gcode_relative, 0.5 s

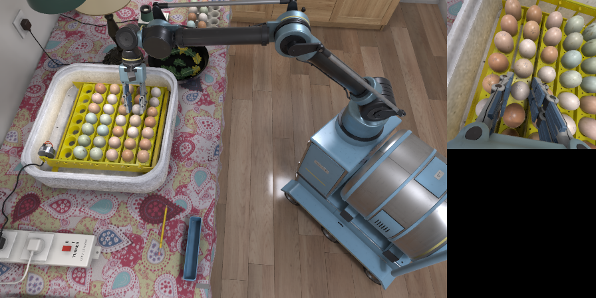R 826 755 106, -36 37 -86, 71 71 1, 38. Camera 65 1012 1117, 35 -33 -88, -66 -75 2

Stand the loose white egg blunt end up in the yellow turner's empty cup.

G91 G1 X0.1 Y0.2 Z-5.8 A0.1 B0.1 C0.3 S36.6
